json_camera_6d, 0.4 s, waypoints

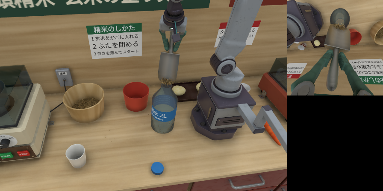R 105 -186 791, 6 54 84, -97 -17 17, 15. Camera 800, 1 -74 -67
{"arm": {"position": [0.105, -0.186, 0.791], "rotation": [-0.238, 0.827, -0.509, -0.970, -0.173, 0.173], "gripper": 0.015}}

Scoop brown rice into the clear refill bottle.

{"arm": {"position": [0.102, -0.182, 0.781], "rotation": [-0.234, 0.862, -0.449, -0.970, -0.173, 0.174], "gripper": 0.001}}
